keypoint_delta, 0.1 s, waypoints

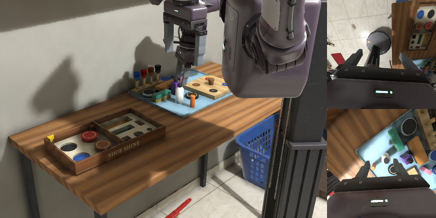R 77 614 1518, -16 99 -5, -29 1 96, 68. L 51 315 940, 0 100 0, -56 0 83, 110. Base. Camera 734, 0 44 90, 100 -1 0

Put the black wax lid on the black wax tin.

R541527555499499501498499501 L499500500502501499501500498 B500500501
